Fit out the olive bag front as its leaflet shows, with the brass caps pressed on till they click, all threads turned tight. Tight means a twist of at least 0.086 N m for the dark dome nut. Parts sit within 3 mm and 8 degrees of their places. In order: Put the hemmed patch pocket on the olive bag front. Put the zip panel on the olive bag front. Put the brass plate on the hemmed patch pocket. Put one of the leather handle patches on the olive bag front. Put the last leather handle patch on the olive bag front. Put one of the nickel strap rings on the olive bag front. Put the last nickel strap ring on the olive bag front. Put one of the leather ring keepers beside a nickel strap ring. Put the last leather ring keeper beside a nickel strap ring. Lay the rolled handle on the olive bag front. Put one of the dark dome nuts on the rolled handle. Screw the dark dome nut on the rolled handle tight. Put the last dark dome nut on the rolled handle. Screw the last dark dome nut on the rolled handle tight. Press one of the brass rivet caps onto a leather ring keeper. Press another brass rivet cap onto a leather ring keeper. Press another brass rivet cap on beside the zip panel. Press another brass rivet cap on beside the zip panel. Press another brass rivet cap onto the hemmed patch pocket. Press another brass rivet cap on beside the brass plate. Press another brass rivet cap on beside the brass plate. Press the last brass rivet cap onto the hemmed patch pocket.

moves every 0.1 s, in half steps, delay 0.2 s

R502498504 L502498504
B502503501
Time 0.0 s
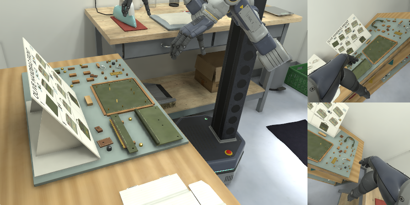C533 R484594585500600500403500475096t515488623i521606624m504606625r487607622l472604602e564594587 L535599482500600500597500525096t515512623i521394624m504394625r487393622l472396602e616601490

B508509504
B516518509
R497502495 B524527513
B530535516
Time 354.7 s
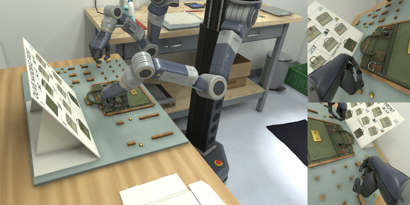C533 R446642548500600500449500414011t517528606i518566608m506543574r490540566l478539559e499644605 L469649463500600499595500468004t517467606i519440608m507455563r490457556l478458551e559628476

L500498562500568500500t501494497i501509495
L499502555500560500500
L500506547500550500500
L501506530500534500500
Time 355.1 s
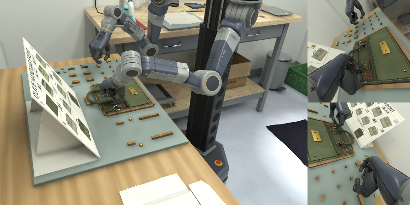C533 R446642548500600500449500414011t517528606i518566608m506543574r490540566l478539559e499644605 L469649476500600500569500428004t517467606i519440608m507455563r490457556l478458551e553623474

L502506514500516500500
L503504505502506499500
hold
hold
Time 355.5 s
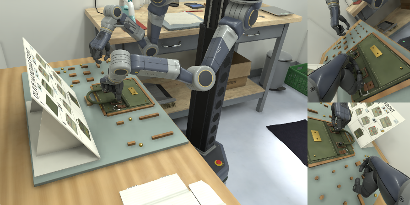C533 R446642548500600500449500414011t517528606i518566608m506543574r490540566l478539559e499644605 L468651484500600500542500409004t518467606i519440608m507455563r490457556l478458551e548620475

hold
L502500499
L503504501
L503506501
L503508501
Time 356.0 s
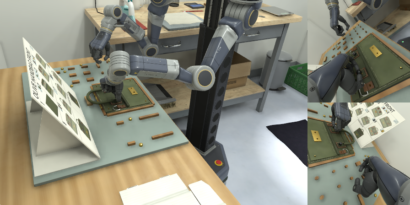C533 R446642548500600500449500414011t517528606i518566608m506543574r490540566l478539559e499644605 L468651484500600501541501409004t518467606i519440608m507455563r490457556l478458551e547620475

L503508501
L503508501
L502506499
L502506499
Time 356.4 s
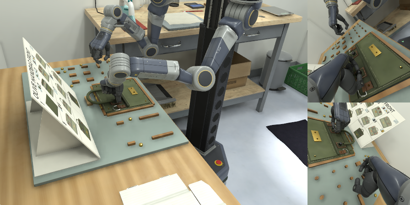C533 R446642548500600500449500414011t517528606i518566608m506543574r490540566l478539559e499644605 L468653485500600501541501409004t518467606i519440608m507455563r490457556l478458551e548620476

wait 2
Lt500496498i500504498m500500501
Lt500500499i500498499m500500502r500500502l500500501
Lt500502500i500495500r500501502l500501502
Lt501503500m500500503r500501503
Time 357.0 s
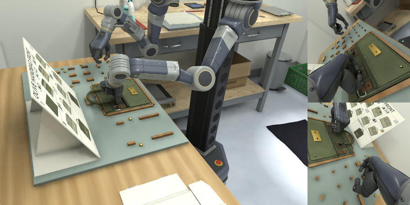C533 R446642548500600500449500414011t517528606i518566608m506543574r490540566l478539559e499644605 L468654485500600501541501409004t518467606i518440608m507455563r490457556l478458551e548620476

Lt501502500l501501502
Li499499500m500500502r500500502l501500502
Lt501500500m500500502
L503498501t501499500i500502500r500500502
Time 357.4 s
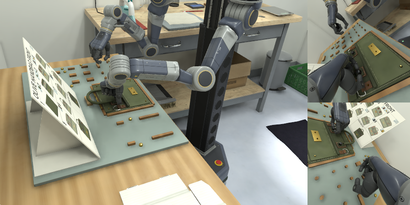C533 R446642548500600500449500414011t517528606i518566608m506543574r490540566l478539559e499644605 L468655484500600501541501409009t518470606i518436608m507455566r490458559l478459553e548621476

Lt501496499i501505499l500500501
Lt500494499i501508499
Lt499493499i501508498m500500501
hold
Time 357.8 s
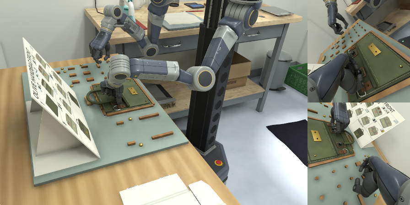C533 R446642548500600500449500414011t517528606i518566608m506543574r490540566l478539559e499644605 L468655484500600501541501409006t519468606i518438607m507455568r490458561l478459555e548621476

Lt498495498
Lt497494498i502506498
Lt496494498i503506498r500500501
Lt496494498i504507498
Lt497493497i504507497l500500501
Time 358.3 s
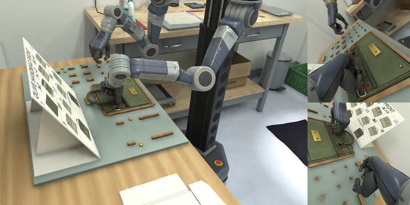C533 R446642548500600500449500414011t517528606i518566608m506543574r490540566l478539559e499644605 L468654484500600501541501409004t518467606i518440608m507455569r490458561l478459555e548621476

Lt498492498i503508497
Lt498492498m500500501
Lt497498500i502503500
Lt497500500i502500500
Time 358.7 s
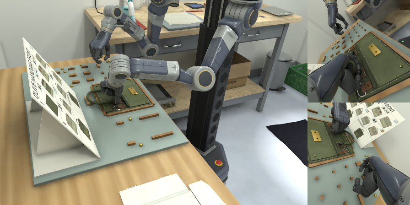C533 R446642548500600500449500414011t517528606i518566608m506543574r490540566l478539559e499644605 L468654485500600501541501409003t512466606i524441608m507455569r490458562l478459555e548621476

Lt496502500i502497500
Lt498502499
Lt503503499i497495499
Lt509504499i492495499
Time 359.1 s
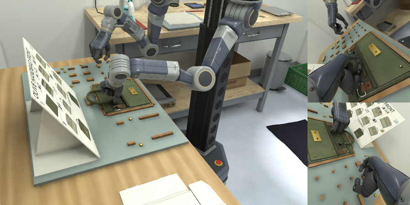C533 R446642548500600500449500414011t517528606i518566608m506543574r490540566l478539559e499644605 L469654484500600501541501409001t508465607i528443609m507455570r490458562l478459556e548621476

Lt512503500i490496500
Li492499500
Lt505498500i496503500
Lt501495499i499507499
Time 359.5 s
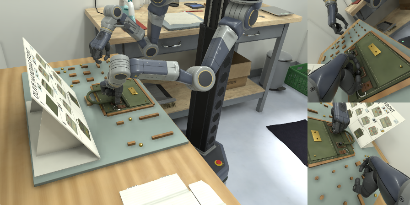C533 R446642548500600500449500414011t517528606i518566608m506543574r490540566l478539559e499644605 L468655484500600501541501409008t514469606i522436608m507455570r490458562l478459556e548621476

Lt500493498i501509498
Lt499494498
hold
Lt498494498i502506497
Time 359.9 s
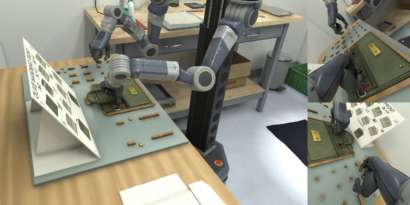C533 R446642548500600500449500414011t517528606i518566608m506543574r490540566l478539559e499644605 L468655484500600501541501409005t519467606i518440608m507455570r490458562l478459556e548621476

Lt497494498i503506497
Lt496494498i504507497
Lt497493498i504507498
Lt497493498
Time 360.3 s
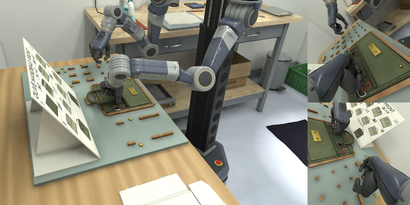C533 R446642548500600500449500414011t517528606i518566608m506543574r490540566l478539559e499644605 L468654484500600501541501409004t517467606i519440608m507455570r490458562l478459556e548621476

Lt498492498i501508497
hold
Lt497499499i502502499
Lt496502499i503498499
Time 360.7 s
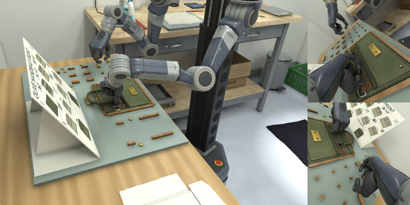C533 R446642548500600500449500414011t517528606i518566608m506543574r490540566l478539559e499644605 L469654485500600501541501409002t511465607i525442609m507455570r490458562l478459556e548621476

Lt497503500i503497500
Lt501503500i500496500
Lt507503500i494495500
Lt511503500i490495500
